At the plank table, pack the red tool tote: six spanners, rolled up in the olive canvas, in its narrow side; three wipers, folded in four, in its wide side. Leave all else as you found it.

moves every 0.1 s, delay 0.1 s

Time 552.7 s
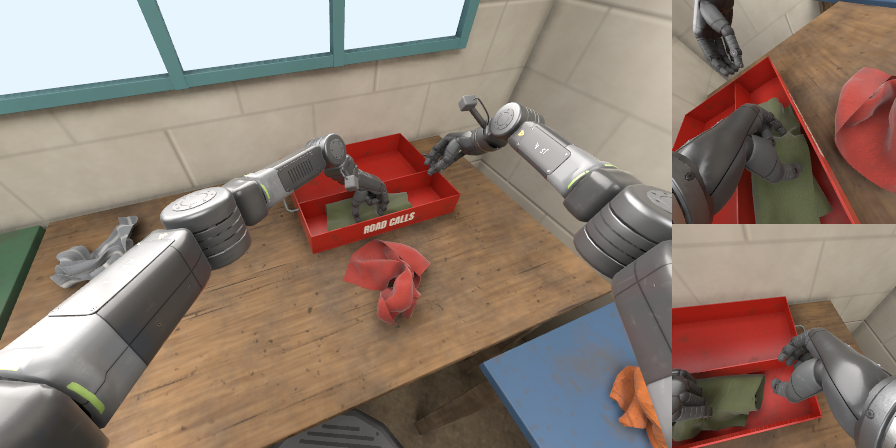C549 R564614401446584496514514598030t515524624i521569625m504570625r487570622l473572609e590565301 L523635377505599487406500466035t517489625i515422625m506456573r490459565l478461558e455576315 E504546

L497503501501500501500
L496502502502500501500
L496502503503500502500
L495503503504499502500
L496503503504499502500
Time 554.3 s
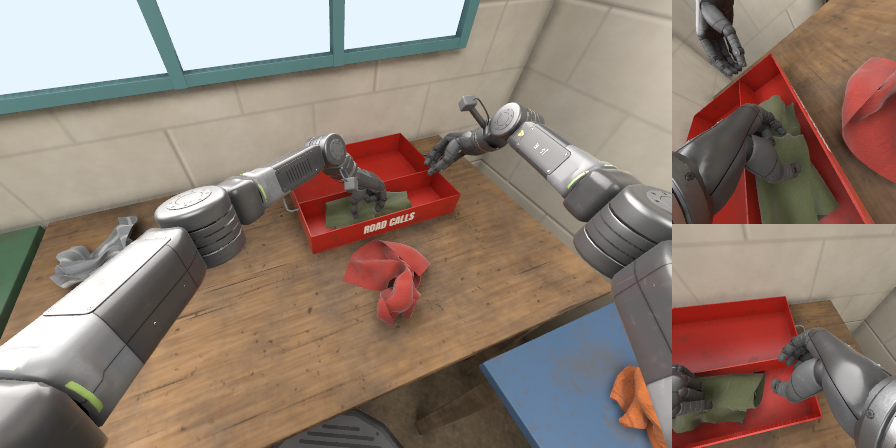C549 R564614401446584496514514598030t515524624i521569625m504570625r487570622l473572609e590565300 L522635380503600493406500465034t516488625i515422625m506456573r490459565l478461558e452575315 E504546

L498490497
L496487496i500501500
L495486495t499503500i500493500m500500502r500500501l500500501
L495484495499500500500t499508500i500488500e490490502
L495484495i500489500m500500501
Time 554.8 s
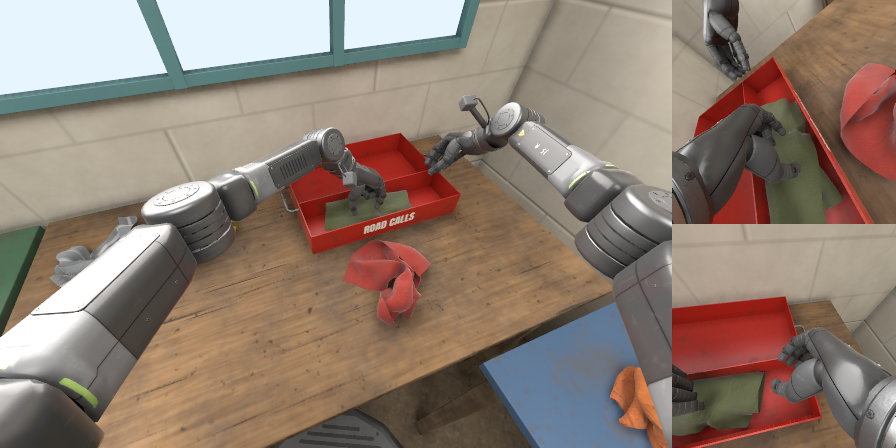C549 R564614401446584496514514598030t515524624i521569625m504570625r487570622l473572609e591565300 L521630379502600493406500465034t515488625i515422625m506456573r490459565l478461558e448573315 E504546

L495484495499500499500l501500501
L495486495
L496490497
hold
hold
